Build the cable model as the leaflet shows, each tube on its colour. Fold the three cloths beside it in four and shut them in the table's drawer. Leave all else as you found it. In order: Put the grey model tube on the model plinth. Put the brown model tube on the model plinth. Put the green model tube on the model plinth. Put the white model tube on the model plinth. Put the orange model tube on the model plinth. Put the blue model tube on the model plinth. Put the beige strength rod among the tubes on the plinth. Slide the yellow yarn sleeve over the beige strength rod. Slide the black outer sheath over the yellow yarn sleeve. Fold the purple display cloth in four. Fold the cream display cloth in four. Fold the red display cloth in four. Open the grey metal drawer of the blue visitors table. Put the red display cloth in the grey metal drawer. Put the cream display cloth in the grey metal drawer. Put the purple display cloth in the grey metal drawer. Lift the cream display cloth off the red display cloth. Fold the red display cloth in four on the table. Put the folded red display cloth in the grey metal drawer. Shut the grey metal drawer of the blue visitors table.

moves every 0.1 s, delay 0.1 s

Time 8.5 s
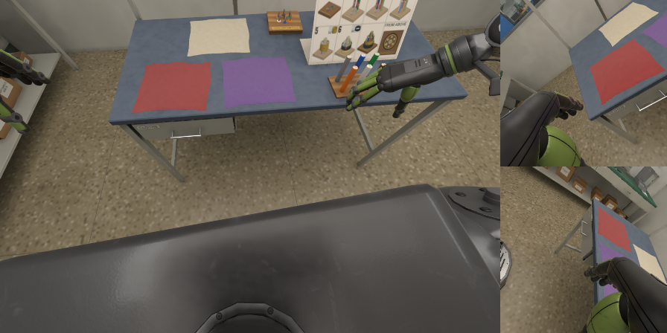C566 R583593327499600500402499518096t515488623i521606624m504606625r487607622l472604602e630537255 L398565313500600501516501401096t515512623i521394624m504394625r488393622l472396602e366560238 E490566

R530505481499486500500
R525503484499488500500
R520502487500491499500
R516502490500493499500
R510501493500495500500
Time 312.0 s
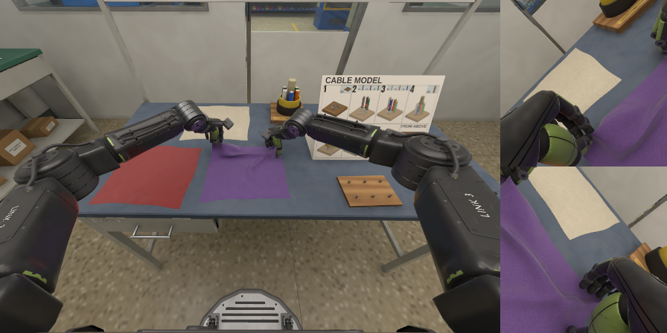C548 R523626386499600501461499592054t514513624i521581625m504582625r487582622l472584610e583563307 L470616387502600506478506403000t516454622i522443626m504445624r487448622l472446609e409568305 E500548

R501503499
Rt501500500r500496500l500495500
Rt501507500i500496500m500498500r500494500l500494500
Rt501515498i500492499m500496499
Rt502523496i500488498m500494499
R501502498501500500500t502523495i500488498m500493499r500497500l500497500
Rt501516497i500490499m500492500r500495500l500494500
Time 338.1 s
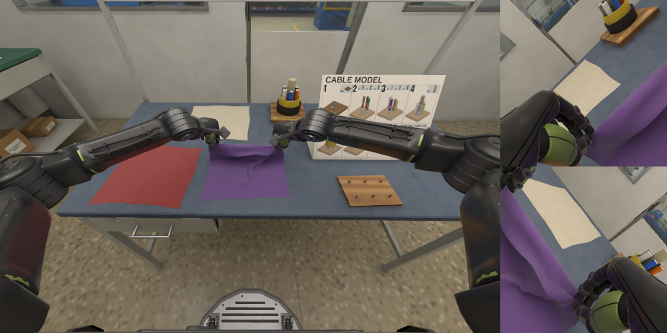C548 R526610371499598518462483591000t516542622i521556624m504556624r488552622l472554610e601557297 L469606373502598521478521405000t516454621i522443626m504445624r487448622l472446609e396568297 E500548

R500495482507500500500 L500494479508500500500
R500496482508500500500 L500495479508501500500e490502490
R500498482508499500500 L500498479507501500500e490502490
R500500482507500500500 L500500479507500500500
R499501482507500500500 L500502478508500500500
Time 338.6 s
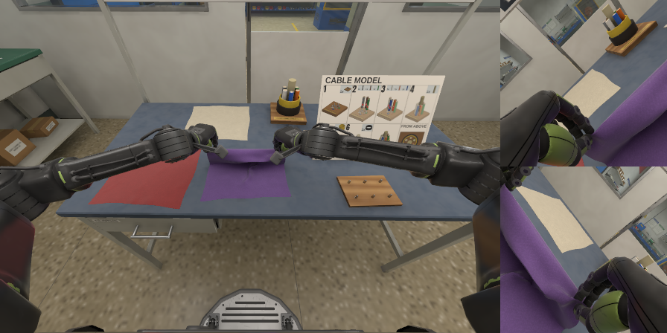C548 R526608363499595530461472588000t516542622i521556624m504556624r488552622l472554610e605560293 L469604364502594534478533408000t516454621i522443626m504445624r487448622l472446609e391569292 E500548

R500502483508500500500 L500502479508500500500
R500503482508500500500 L500505479508500500500
R500504482508500500500 L500506480508500500500m500504499
R500506483508500499500 L501508480508500500500
R500507484508500499500 L500509480508500500500r500501500l500501500
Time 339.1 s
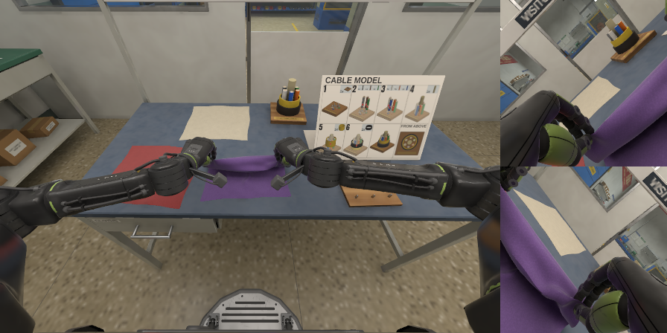C548 R526610354499589545461458582000t516542622i521556624m504556624r488552622l472554610e609568288 L468606352503587549478548415000t516454621i522443626m504445624r487448622l472446609e387577285 E500548

R500508484508500500500e503512493 L500509480508500500500i498513495m500504498e497511490
R500508483508500500500e503512493 L500509481508500500500
R500507483507500500500e503512493 L501510482506500500500
R500507484506500500500 L500510482505500500500
R499507487505500500500 L500509484505500501500
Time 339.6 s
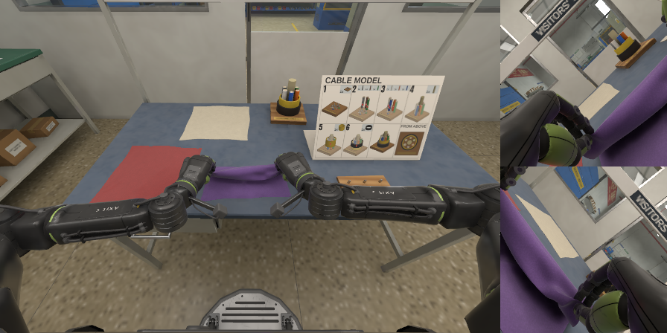C548 R526614346500582557461447576000t516542622i521556624m504556624r488552622l472554610e611575285 L469611343503580560478559422000t516454621i522443626m504446624r487449622l472447609e385583280 E500548

R499507489504500500500 L500509486504500501500
R500505490504499500500 L500507488503500500500
R500504491503500500500 L500506490503500500500
R500503493502500500500 L500504493
R500502495502500500500 L500502495502500500500
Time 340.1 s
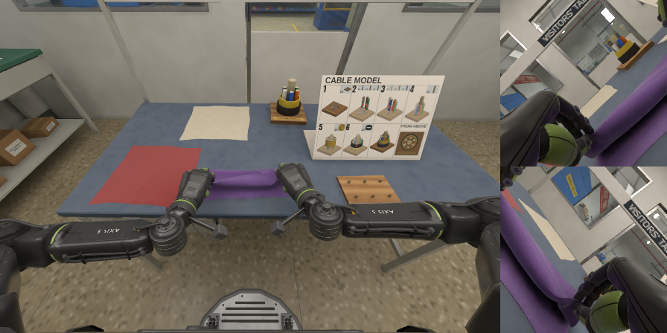C548 R526617341500578563461442572000t516542622i521556624m504556624r488552622l472554610e611579282 L468616337502576565478564426000t516454621i522443626m504446624r487449622l472447609e385587276 E500548

L500501497
hold
hold
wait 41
R500499500 L500499500
R500499502 L500499501
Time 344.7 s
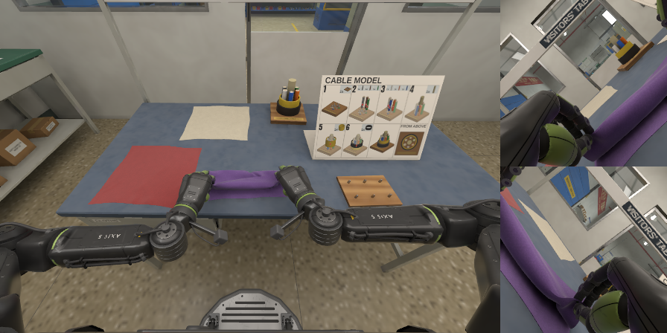C548 R526618340500577564461441571000t516542622i521556624m504556624r488552622l472554610e611580282 L468616336503575566478565427000t516454621i522443626m504446624r487449622l472447609e385588276 E500548

R500499505501500500500 L499498503
R501498506 L499498505
R501498507501500500500 L499499506501500500500
R501498509501500500500 L499499506
R501498510502500500500 L499500507501500500500
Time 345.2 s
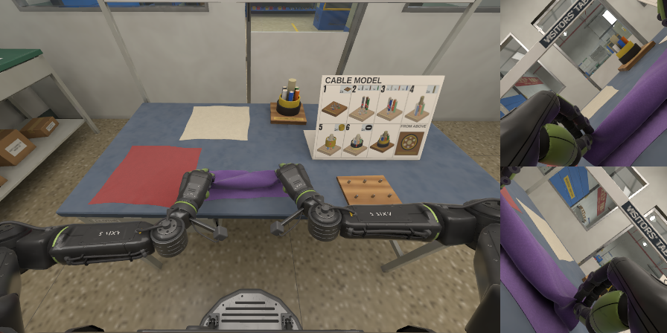C548 R526617344500576565461441570000t516542622i521556624m504556624r488552622l472554610e610579282 L468616339503575567478565428000t516454621i522443626m504446624r487449622l472447609e385587276 E500548

R501499510 L498501507501500500500
R501501509502500500500e498498503 L499502506502500500500
R501502508503500500500 L499504504502500500500
R500504506503500500500 L500505503502500500500
R500506505503500500500 L500505502
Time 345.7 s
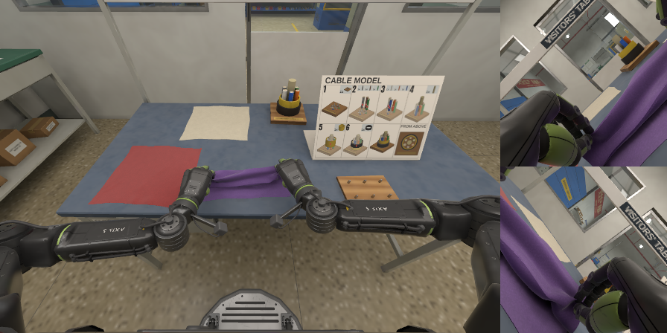C548 R527618349500574568461438568000t516542622i521556624m504556624r488552622l472554610e609580283 L467618343503573568478567429000t516454621i522443626m504446624r487449622l472447609e386588276 E500548

R501504504 L499504502501500500500e500499502
R501503502502500500500 L499503501501500500500
R500503501 L500501501
R500502501501500500500 L500501500501500500500
hold
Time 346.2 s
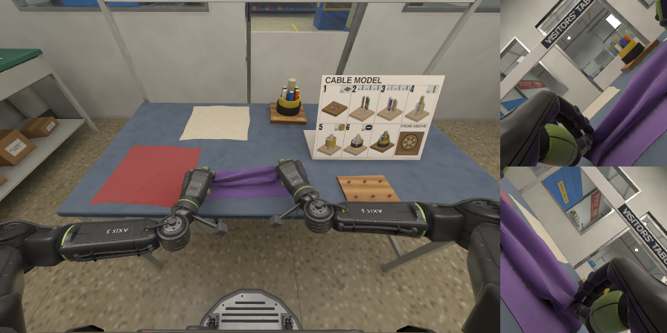C548 R527621351500571570461436566000t516542622i521556624m504557624r488552622l472554610e609581283 L467620344503572570478568430000t516454621i522443626m504446624r487449622l472447609e386588277 E500548

hold
hold
hold
L500499499
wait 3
R500498501499500500500 L500497501
R500496503 L500494503499500500500
R500494506498500500500 L500491506498500500500
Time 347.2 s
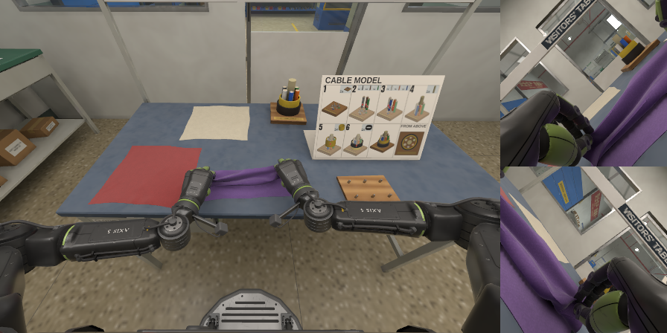C548 R527620352500572570461436566000t516542622i521556624m504557624r488552622l472554610e609581284 L467619345503572570478568430000t516454621i522443626m504446624r487449622l472447609e386588277 E500548

R499492507496500500500 L500489508497500500500
R499489509496500500500 L500486511497500500500
R499488511495500500500 L500483513496500500500
R498488512494500500500 L500482514496500500500
R498488513494500500500e496485510 L500483514496500500500
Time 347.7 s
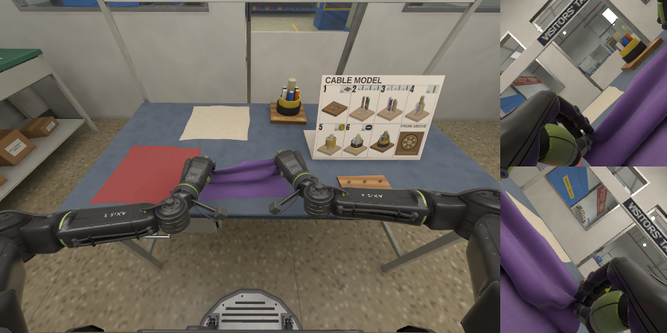C548 R526616358500578563461442572000t516542622i521556624m504557624r488552622l472554610e608576287 L467612351502576565478564426000t516454621i522443626m504446624r487449622l472447609e386583281 E500548

R499489513495500500500e496486509 L500484514496500500500
R499490513495500500500e496485509 L500485515496500500500
R499491514494500500500 L500486517495500500500
R499492515494500500500 L499488518495500500500
R499492515495500500500 L499489519495500500500e503485511
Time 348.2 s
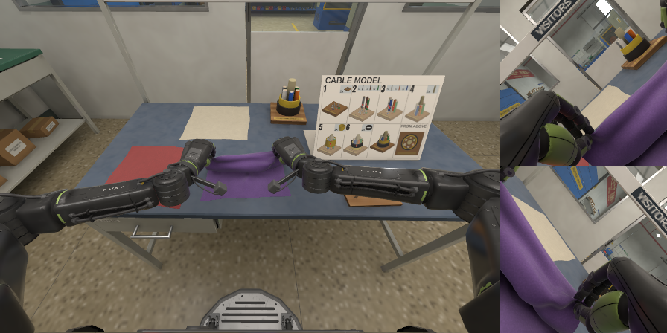C548 R525611365500584554461450577000t516542622i521556624m504556624r488552622l472554610e606568292 L467606360502582558478557421000t516454621i522443626m504446624r487449622l472447609e388577286 E500548

R499493515495500500500 L499490519494500500500
R499495513495500500500i499489496 L500491517495500500500
R500495512496500500500 L499492514496500499500
R500495509497500500500t502517493 L499494511496500499500
R500496507497500501500 L499495510497500500500
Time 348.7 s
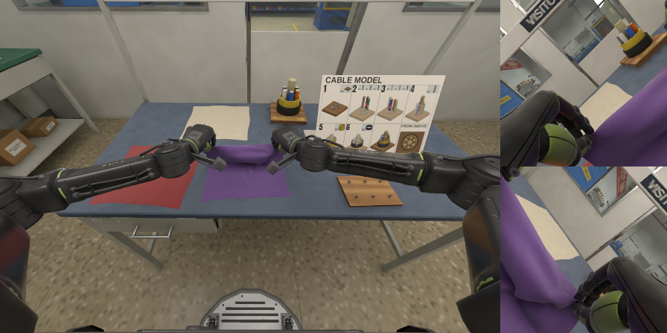C548 R525609372500588547461457581000t516542623i521555625m504556624r488552622l472554610e603564295 L467602368503587550478549416000t516454621i522443626m504446624r487449622l472447609e390571290 E500548

R500497505498500500500 L500496507498500500500
R500497504m500495498 L500496505499500500500
R500498502499500500500
Rr500499500
R500499499
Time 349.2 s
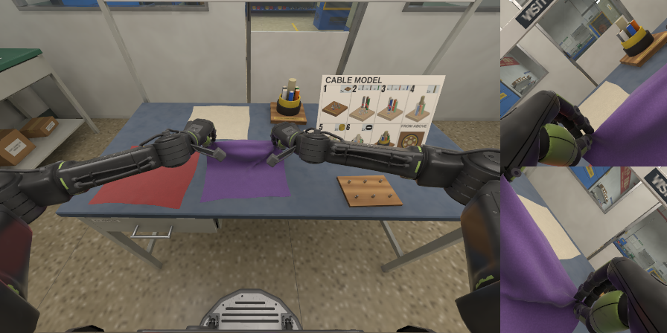C548 R525608374499590544461459582000t516542623i521556625m504556625r488552622l472554610e602562296 L467601371503588548478547415000t516454621i522443626m504446624r487449622l472447609e391570292 E500548

hold
hold
hold
hold
L499500499
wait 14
R500498497 L501498497
R501498494501500500500 L501497493
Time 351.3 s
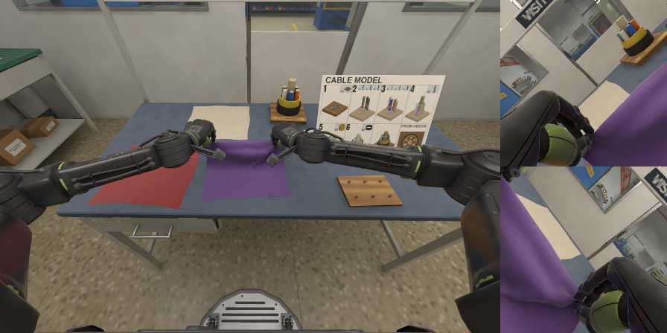C548 R525609374499590544461459582000t516542623i521556625m504557625r488551622l472554610e602562296 L467601371503588548478547415000t516454621i522443626m504446624r487449622l472447609e391570291 E500548

R501497491 L500496489501500500500
R501497489501501500500 L501496486
R501496487502501500500 L502497483502500501500
R501496485 L502500481502500501500
R501498484502500500500e505499496 L501504480503500500500
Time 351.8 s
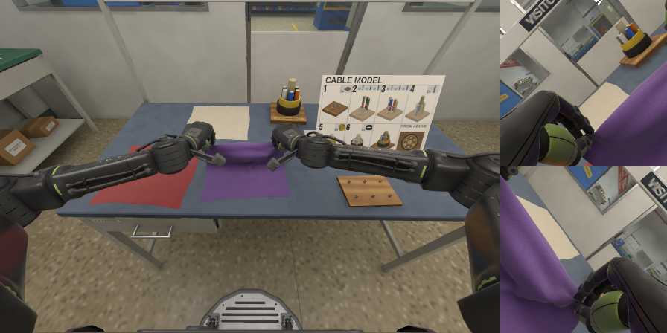C548 R525607370500589546462457582000t516542623i521556625m504557625r488551622l472554610e604563294 L467600365502587549478549415000t516454621i522443626m504446624r487449622l472447609e389571290 E500548

R501500483502500500500 L501508481503500500500e496506493
R500504484503500500500 L501512483503500500500e497507494
R501507486504500500500 L502513484503500500500
R501510487504500499500 L501514484503500500500
R501509487503500500500 L501512484504500500500
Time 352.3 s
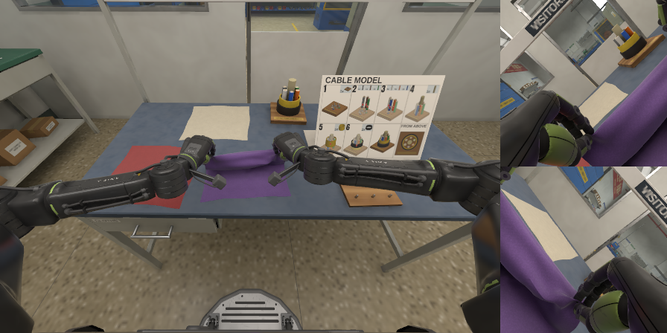C548 R526609361500586551462452579000t516542623i521556625m503556625r488551622l472554610e607566291 L468606355502584555478554419000t516454621i522443626m504446624r487449622l472447609e387576285 E500548

R500510487503499500500 L501513483503500500500
R501510487504500500500 L502513483503500500500
R501511487504500500500 L502514484503500500500
R501511487503500500500 L501514484502500500500
R501511487502500500500 L501514484502500500500
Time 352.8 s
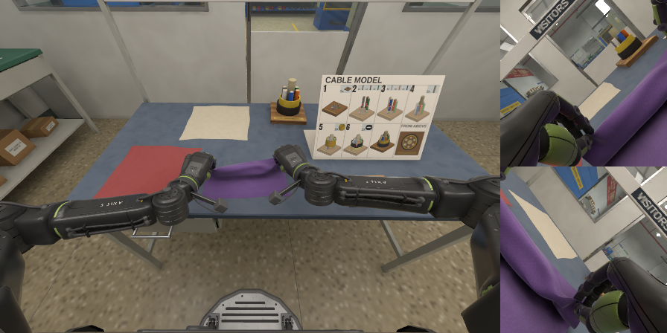C548 R526615355500582557461448576000t516542623i521556625m503556625r488551622l472554610e608573288 L468613347503580559478558422000t516454621i522443626m504446624r487449622l472447609e386582281 E500548

R501510488502500500500 L501512485502500500500e500507494
R500509489502500500500 L501511486502500500500e500506495
R500507490502500500500 L501510488502500500500e500507495
R500507492502500500500 L501509489e500507496
R501505493 L501507491501500501500
